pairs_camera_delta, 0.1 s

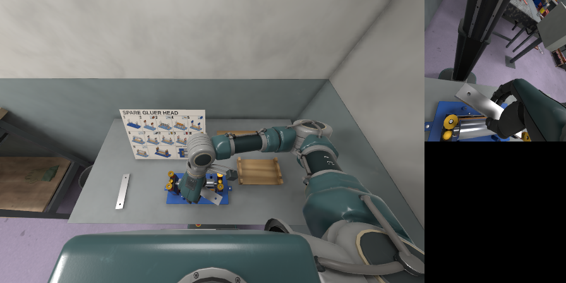R -45 180 532, 11 32 94, -47 85 -23, 28, tips 15 26 124, 23 69 125, 6 69 125, -10 42 56, -22 42 51. Base. Head 0 60. Camera 754, 0 -50 -86

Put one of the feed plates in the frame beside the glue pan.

position x=-12 y=+9 z=-1 rotation rx=+2.0 ry=-3.9 rz=-8.8 grip=-15 thumb thumb_x=+3 thumb_y=+30 thumb_z=-11 index index_x=-2 index_y=-14 index_z=-4 middle middle_x=+0 middle_y=-15 middle_z=-6 ring ring_x=+0 ring_y=-1 ring_z=+1 little little_x=+0 little_y=+0 little_z=+0 | base forward=+0 left=+0 turn_left=+0.0
